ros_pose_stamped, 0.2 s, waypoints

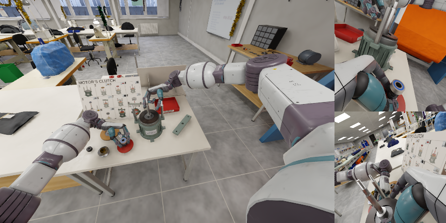R 731 -203 176, -60 57 -56, 68 73 1, 36, tips 21 19 153, 21 96 155, 8 54 93. L 661 13 30, -82 -9 -56, -11 99 0, 10, tips 23 -36 153, 24 -78 155, 9 -56 78. Camera 212 -39 631, 65 -34 -68, -47 -88 0
right_pose: {position: {x: 0.7311, y: -0.2025, z: 0.1763}, orientation: {x: -0.323, y: -0.823, z: -0.175, w: 0.433}}
right_gripper: {position: 0.0356}
right_thumb: {thumb_x: 0.0213, thumb_y: 0.0191, thumb_z: 0.1534}
right_index: {index_x: 0.0215, index_y: 0.0959, index_z: 0.1547}
right_middle: {middle_x: 0.0084, middle_y: 0.0544, middle_z: 0.0932}
left_pose: {position: {x: 0.6612, y: 0.0132, z: 0.0300}, orientation: {x: 0.048, y: -0.882, z: 0.028, w: 0.469}}
left_gripper: {position: 0.0103}
left_thumb: {thumb_x: 0.0233, thumb_y: -0.0360, thumb_z: 0.1533}
left_index: {index_x: 0.0235, index_y: -0.0778, index_z: 0.1548}
left_middle: {middle_x: 0.0086, middle_y: -0.0557, middle_z: 0.0784}

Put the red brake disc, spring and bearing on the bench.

right_pose: {position: {x: 0.7306, y: -0.2022, z: 0.1762}, orientation: {x: -0.323, y: -0.823, z: -0.174, w: 0.433}}
right_thumb: {thumb_x: 0.0214, thumb_y: 0.0188, thumb_z: 0.1533}
right_index: {index_x: 0.0214, index_y: 0.0960, index_z: 0.1547}
right_middle: {middle_x: 0.0084, middle_y: 0.0540, middle_z: 0.0932}
left_pose: {position: {x: 0.6610, y: 0.0131, z: 0.0183}, orientation: {x: 0.048, y: -0.883, z: 0.027, w: 0.467}}
left_gripper: {position: 0.0000}
left_thumb: {thumb_x: 0.0270, thumb_y: -0.0592, thumb_z: 0.1462}
left_index: {index_x: 0.0272, index_y: -0.0543, index_z: 0.1467}
left_middle: {middle_x: 0.0085, middle_y: -0.0557, middle_z: 0.0792}
